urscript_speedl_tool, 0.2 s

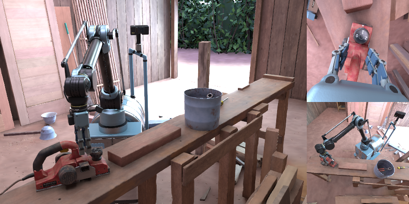R -297 510 1002, 0 100 0, 40 0 -92, 63. Camera 645, -1 31 95, 100 2 0

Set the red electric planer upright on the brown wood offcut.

speedl(in_tool([-0.169, 0.001, 0.010, 0.00, 0.00, 0.00]), a=5)
rq_move(122)
